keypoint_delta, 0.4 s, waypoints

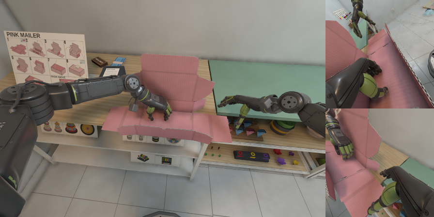R 276 497 408, -39 92 -4, -34 -10 94, 96, tips 15 -12 123, 21 104 125, 4 106 125, -13 107 122, -28 101 104. L -18 553 437, 0 100 0, -100 0 -5, 47, tips 16 -15 124, 20 -77 125, 4 -77 125, -12 -79 122, -28 -81 109. Base. Head 7 48. Camera 571, 0 74 67, 100 0 0

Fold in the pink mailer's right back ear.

R491518540503499499501503490t500501500i500501500m500500500r500500500l499504498 L498514498515500500485500498t498492500i501498501m499498501r500500500l500500500 B500500500
